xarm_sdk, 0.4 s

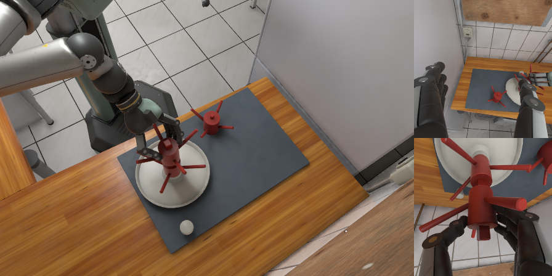R 536 -383 1094, 61 -10 -78, 17 99 1, 48, tips 0 -35 145, 23 24 146, 0 31 146, -23 27 146. L 526 -15 1313, 79 -44 -42, -49 -87 -1, 126, tips 0 76 145, 23 -74 147, 0 -74 147, -23 -74 147. Base. Camera 757 -650 1846, -16 40 -90, 89 45 4
right.set_servo_cartesian([535.9, -383.2, 1093.9, 179.6, 38.3, 170.2])
right.set_gripper_position(325)
right.move_thumb(0.0, -34.5, 144.5)
right.move_index(23.0, 24.1, 146.4)
right.move_middle(0.0, 31.3, 146.4)
right.move_ring(-23.0, 27.1, 146.3)
left.set_servo_cartesian([526.3, -15.3, 1312.9, -178.2, -65.1, -30.8])
left.set_gripper_position(850)
left.move_thumb(0.0, 75.7, 144.9)
left.move_index(23.0, -74.1, 146.5)
left.move_middle(0.0, -74.1, 146.5)
left.move_ring(-23.0, -74.1, 146.5)
base.move(0.0, 0.0, 0.0)

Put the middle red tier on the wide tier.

right.set_servo_cartesian([535.9, -380.1, 1086.7, 179.6, 37.8, 171.2])
right.set_gripper_position(228)
right.move_thumb(0.0, -19.7, 141.5)
right.move_index(23.0, 17.2, 144.9)
right.move_middle(0.0, 22.6, 145.1)
right.move_ring(-23.0, 19.5, 144.8)
left.set_servo_cartesian([526.3, -15.7, 1313.0, -178.0, -65.1, -31.0])
base.move(0.1, 0.0, 0.0)
